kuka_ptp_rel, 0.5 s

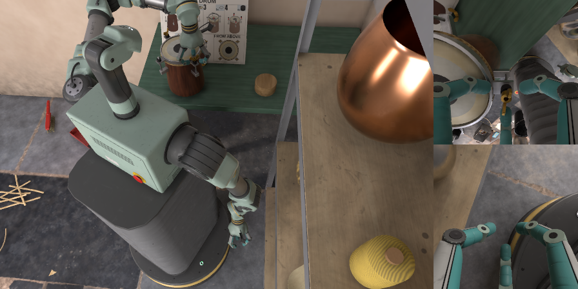R joints 17 20 -109 39 -134 47 117, 88 -315 333, -34 -25 -91, -28 95 -15, 36, tips 0 -26 146, 22 13 147, -22 13 147. L joints 110 31 -106 105 -104 97 -40, 474 129 989, 0 0 -100, 15 -99 0, 45, tips 0 30 133, 27 -16 132, -26 -14 132. Torso joints 337. Base. Camera -249 -478 1839, 43 31 -85, 53 -85 -4

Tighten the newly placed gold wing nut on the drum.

R: PTP_REL {A1 0.01, A2 0.03, A3 -0.01, A4 0.07, A5 -0.04, A6 0.02, A7 0.05}
R: GRIP(35.8)
L: PTP_REL {A1 -3.26, A2 0.75, A3 4.71, A4 0.03, A5 -4.19, A6 4.69, A7 61.76}
L: GRIP(44.1)
